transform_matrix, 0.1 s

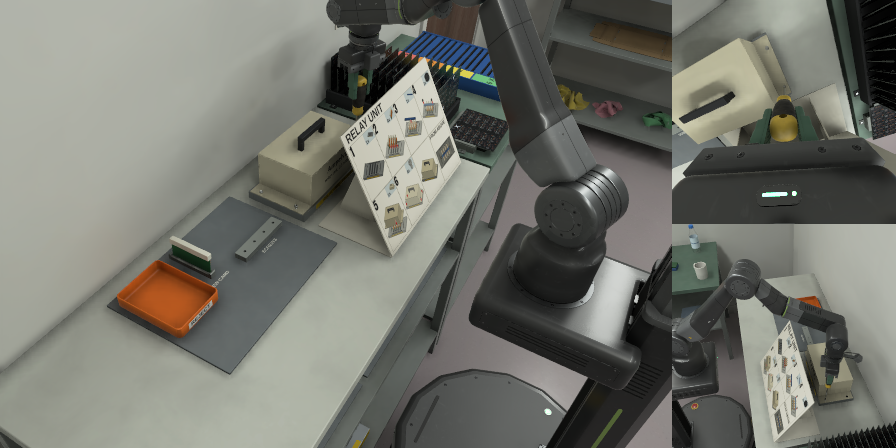R 631 -260 199, -1 0 -100, -34 -94 0, 31. Base. Camera 74 901 934, 34 -66 -68, -87 -50 5
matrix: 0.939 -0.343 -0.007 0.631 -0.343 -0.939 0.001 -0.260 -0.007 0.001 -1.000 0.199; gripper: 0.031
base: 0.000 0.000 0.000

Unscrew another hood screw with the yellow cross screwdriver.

matrix: 0.694 -0.720 -0.007 0.630 -0.720 -0.694 0.005 -0.261 -0.008 0.001 -1.000 0.199; gripper: 0.022
